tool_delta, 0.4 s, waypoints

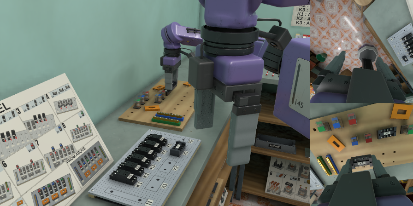R 71 449 1263, 0 100 1, 36 -1 93, 59. L 92 219 398, 0 100 0, -28 0 96, 94. Camera 549, 0 39 92, 100 -1 0

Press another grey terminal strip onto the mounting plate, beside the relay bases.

R460344503501499501490 L500500500500500500500
